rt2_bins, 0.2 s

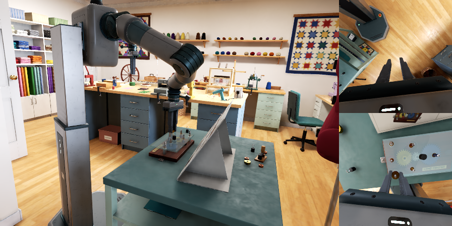R 315 -372 67, 0 0 -100, -98 -19 0, 25. L 439 279 339, 0 0 -100, 21 98 0, 31. Base. Camera -433 -1224 442, 63 74 -24, 77 -64 4

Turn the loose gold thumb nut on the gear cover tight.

0 128 128 128 128 128 69 255 128 128 128 128 128 128 194 128 128 128
